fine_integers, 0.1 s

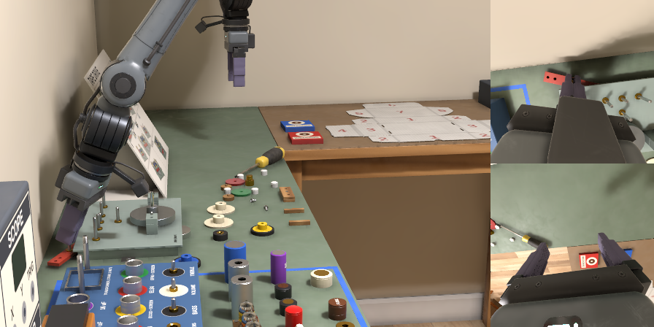R 138 -223 180, 1 3 -100, 6 -100 -3, 94. L 480 479 39, 39 -8 -92, -28 -96 -4, 5. Base. Camera 267 1793 526, -7 -96 -27, -100 8 -2
13780,-22314,17989,-31123,-990,-215,9400,47958,47943,3901,30239,-4466,6340,455,0,0,0

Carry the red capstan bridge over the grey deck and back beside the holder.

13785,-22296,17988,-31122,-991,-214,9400,47748,47388,3903,29772,-6017,6264,36,-12,-1,-1
